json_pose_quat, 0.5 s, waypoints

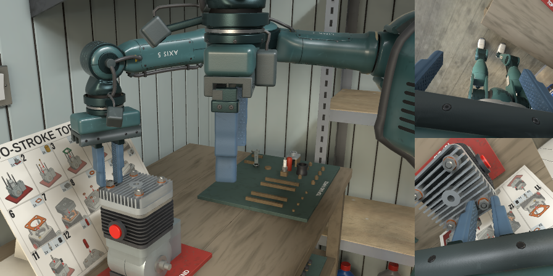R 602 -43 222, 1 0 -100, 70 71 1, 21. L 357 179 359, 0 0 -100, 0 -100 0, 110. Base. Camera 307 642 516, 16 -94 -29, -99 -17 0
{"right": {"position": [0.602, -0.043, 0.222], "rotation": [0.006, 0.379, 0.925, 0.002], "gripper": 0.021}, "left": {"position": [0.357, 0.179, 0.359], "rotation": [0.000, 1.000, 0.001, 0.000], "gripper": 0.110}, "base": [0.000, 0.000, 0.000]}

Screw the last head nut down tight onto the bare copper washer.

{"right": {"rotation": [0.007, 0.067, 0.998, 0.004], "gripper": 0.000}}
